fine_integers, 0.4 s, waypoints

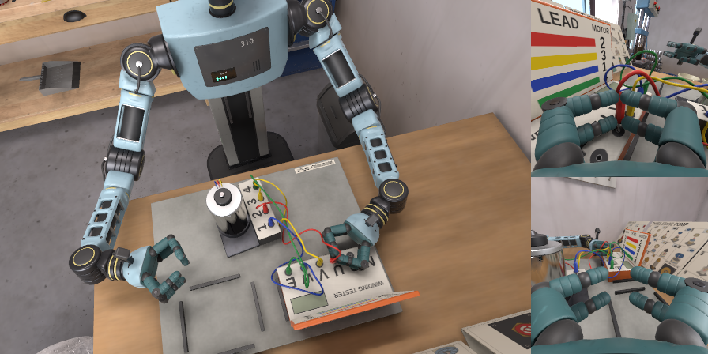R 602 -251 158, 36 93 1, 93 -36 10, 23, tips 19 -20 109, 19 20 109, -19 20 109, -19 -20 109. L 677 53 100, 44 -90 -5, -89 -44 9, 0, tips 19 8 107, 19 -8 108, -19 -10 107, -19 10 107. Base. Camera 818 -99 848, -47 9 -88, 31 95 -7
60248,-25054,15768,-14330,-10903,-15543,2314,1857,-1965,10906,1857,1969,10928,-1857,1986,10923,-1857,-1957,10938,67657,5278,10041,16058,-8986,14395,16,1856,848,10749,1857,-788,10792,-1857,-1029,10710,-1857,1013,10690,0,0,0

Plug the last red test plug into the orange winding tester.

60204,-25062,15830,-14331,-10911,-15547,2296,1857,-1969,10900,1857,1977,10919,-1857,1994,10914,-1857,-1879,10961,67566,5262,10152,15965,-8944,14463,1690,1855,1624,10921,1857,-1645,10867,-1857,-1629,10922,-1857,1752,10916,7,-5,3
